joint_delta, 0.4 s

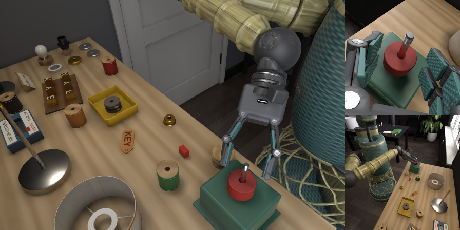R joints 105 6 97 126 61 57 63, 413 370 145, 24 76 -60, 95 -30 -1, 64. Torso joints 404. Camera 495 660 547, 12 -71 -69, -99 -12 -6

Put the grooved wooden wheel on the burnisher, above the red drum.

R496584500566521492480507
